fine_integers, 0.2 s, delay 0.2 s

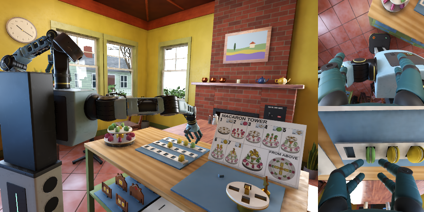R 609 -534 66, 32 -12 -94, 37 93 0, 31, tips 19 -23 131, 19 24 131, -19 23 131, -19 -23 131. L 179 181 453, 0 0 -100, 0 -100 0, 112, tips 19 66 131, 19 -66 131, -19 -66 131, -19 66 131. Base. Camera -514 -678 451, 93 34 -14, 35 -94 3
60857,-53401,6576,5292,27497,-906,3093,1857,-2328,13076,1857,2385,13127,-1857,2319,13104,-1857,-2322,13089,17921,18079,45281,31395,-9,-24,11170,1857,6611,13104,1857,-6607,13104,-1857,-6607,13104,-1857,6614,13101,0,0,0

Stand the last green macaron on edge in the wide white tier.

60792,-53410,4199,5311,27493,-913,1837,1857,-1660,13075,1857,1603,13127,-1857,1542,13107,-1857,-1541,13089,17928,18058,45281,31389,-8,-32,11170,1857,6611,13104,1857,-6607,13104,-1857,-6607,13105,-1857,6615,13101,-5,1,-1
